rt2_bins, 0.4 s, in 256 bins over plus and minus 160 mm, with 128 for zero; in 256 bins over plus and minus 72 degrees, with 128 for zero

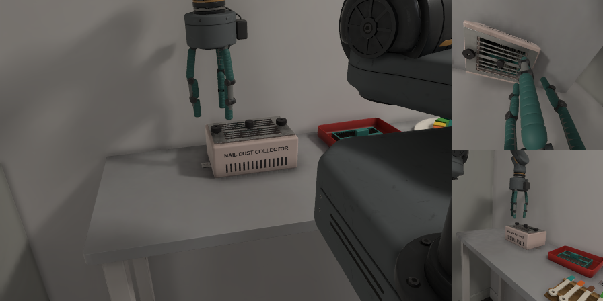R 583 243 140, 1 0 -100, -89 45 -1, 67. Camera -187 321 417, 89 -11 -44, -15 -99 -5

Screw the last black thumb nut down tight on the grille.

0 113 121 167 128 128 128 96
